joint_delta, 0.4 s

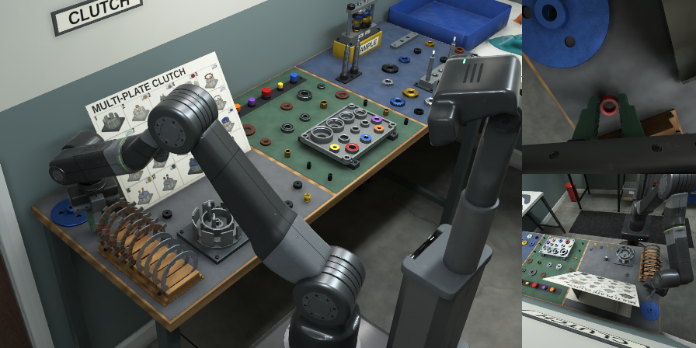R joints -20 52 65 0 63 39, 654 146 886, 0 0 -100, -33 -94 0, 22. Torso joints 434. Base. Camera -395 713 1945, 53 -58 -62, -73 -69 2

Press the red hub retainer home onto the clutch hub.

R544422531503543412478 B500500500
